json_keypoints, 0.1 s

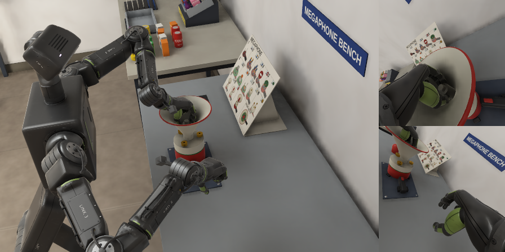R 451 -220 202, 14 15 -98, 69 69 21, 44, tips 15 17 124, 24 76 125, 7 77 125, -10 40 66, -21 39 59. L 437 153 178, 12 6 -99, -89 -44 -14, 27, tips 16 -22 124, 24 -64 126, 6 -64 126, -10 -40 65, -21 -39 59. Base. Camera 287 -1204 1163, 9 80 -59, 98 -18 -8
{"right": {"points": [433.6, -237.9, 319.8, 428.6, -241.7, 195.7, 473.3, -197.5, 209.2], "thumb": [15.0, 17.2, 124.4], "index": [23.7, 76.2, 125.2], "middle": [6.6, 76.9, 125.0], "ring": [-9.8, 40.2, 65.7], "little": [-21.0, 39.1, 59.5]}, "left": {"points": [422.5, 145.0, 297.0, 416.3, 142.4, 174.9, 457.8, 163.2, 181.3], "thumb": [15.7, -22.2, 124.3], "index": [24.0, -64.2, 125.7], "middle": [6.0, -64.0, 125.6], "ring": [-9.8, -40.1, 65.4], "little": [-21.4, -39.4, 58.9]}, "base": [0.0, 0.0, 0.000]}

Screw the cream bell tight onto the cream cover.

{"right": {"points": [433.1, -237.6, 320.1, 428.0, -241.6, 196.0, 472.9, -197.2, 209.5], "thumb": [14.9, 17.3, 124.4], "middle": [6.5, 76.8, 125.0], "ring": [-9.9, 40.1, 65.4], "little": [-21.3, 39.1, 58.9]}, "left": {"points": [421.0, 150.7, 297.2, 422.0, 150.4, 176.2, 452.0, 155.3, 180.4], "thumb": [16.7, -43.2, 118.3], "index": [22.0, -52.2, 121.7], "middle": [6.0, -54.0, 120.6], "ring": [-9.8, -40.1, 62.8], "little": [-20.6, -39.4, 56.0]}, "base": [-0.1, 0.0, 0.000]}
